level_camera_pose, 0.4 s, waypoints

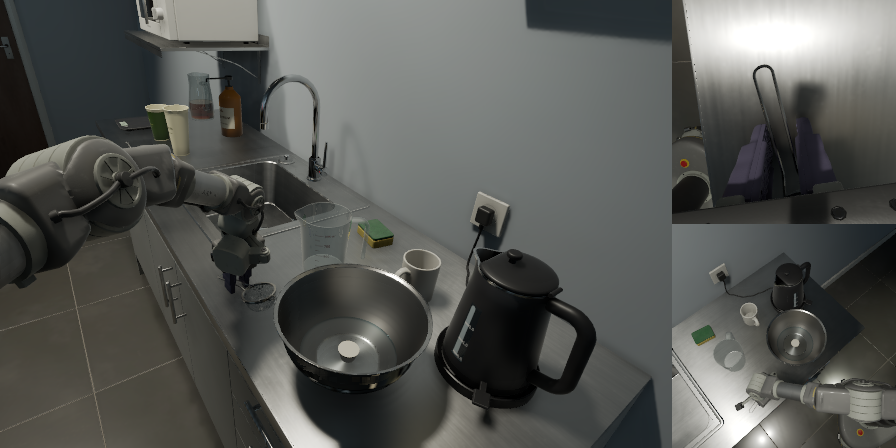R -180 549 681, -12 99 12, 72 0 69, 24. Camera 566, 3 49 87, 100 -6 0
R455637420488599512572500569024

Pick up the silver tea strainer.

R455637420488599512571500570000
